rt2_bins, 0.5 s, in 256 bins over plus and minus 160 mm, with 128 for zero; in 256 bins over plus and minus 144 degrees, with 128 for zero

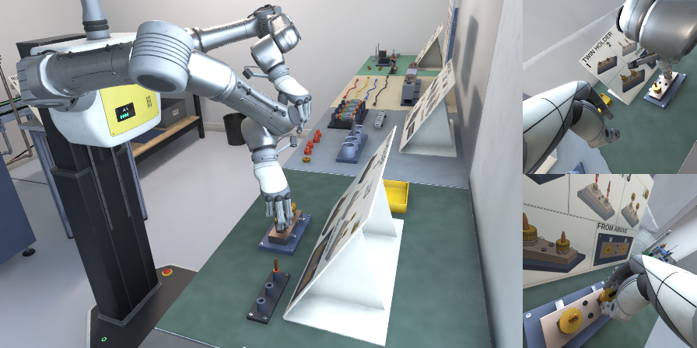R 616 -103 66, 0 0 -100, 58 -81 0, 21, tips 16 33 134, 26 70 135, 6 70 135, -12 47 60. L 565 157 212, 0 0 -100, -94 34 0, 11, tips 15 -31 134, 16 -69 135, 7 -47 81, -10 -44 72. Base. Camera 925 -837 589, -39 81 -44, 91 40 -7

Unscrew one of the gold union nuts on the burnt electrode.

0 128 126 129 128 128 184 240 128 125 130 128 129 128 129 130 129 128 128 128 128 128 128 128 128 128 229 128 128 128 128 128 128 128 128 128 128 128 128 128 128 128
